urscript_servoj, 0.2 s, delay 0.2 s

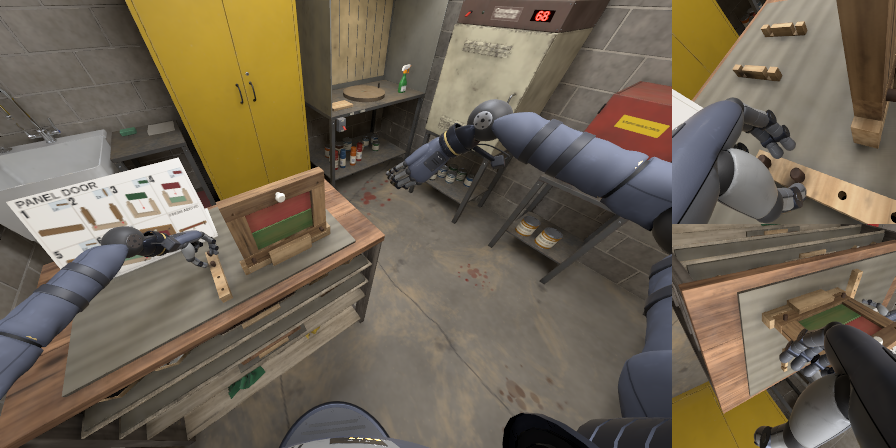R joints 93 55 -88 87 107 -58 -131, 656 -249 326, 84 17 -51, -49 63 -60, 69, tips 15 5 125, 21 89 125, 4 88 125, -13 89 122, -27 91 109. L joints 32 56 -36 82 78 -51 -6, 579 355 91, -6 -22 -97, -96 28 0, 34, tips 15 -22 124, 24 -71 125, 6 -71 125, -10 -40 66, -22 -39 60. Torso joints 839. Base. Head -5 46. Camera 131 -7 672, 69 -6 -72, -9 -100 0
servoj([1.6229, 0.9648, -1.5284, 1.5258, 1.8741, -1.0142, -2.2838]) # right
rq_move(73) # right
set_thumb([0.015, 0.005, 0.125]) # right
set_index([0.021, 0.089, 0.125]) # right
set_middle([0.004, 0.088, 0.125]) # right
set_ring([-0.013, 0.089, 0.122]) # right
set_little([-0.027, 0.091, 0.109]) # right
servoj([0.5617, 0.9706, -0.6314, 1.4339, 1.3588, -0.8908, -0.0970]) # left
rq_move(166) # left
set_thumb([0.015, -0.022, 0.124]) # left
set_index([0.024, -0.071, 0.125]) # left
set_middle([0.006, -0.071, 0.125]) # left
set_ring([-0.010, -0.040, 0.066]) # left
set_little([-0.022, -0.039, 0.060]) # left
set_torso([0.839])
set_base([0.000, 0.000, 0.0000])
set_head([-0.0861, 0.8020])

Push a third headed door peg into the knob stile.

rq_move(74) # right
set_little([-0.027, 0.092, 0.108]) # right
servoj([0.5506, 0.9589, -0.6346, 1.4159, 1.3548, -0.8727, -0.1132]) # left
rq_move(193) # left
set_thumb([0.015, -0.027, 0.124]) # left
set_index([0.024, -0.066, 0.125]) # left
set_middle([0.006, -0.066, 0.125]) # left
set_little([-0.021, -0.039, 0.059]) # left
set_base([0.000, 0.000, 0.0002])
set_head([-0.0847, 0.8027])
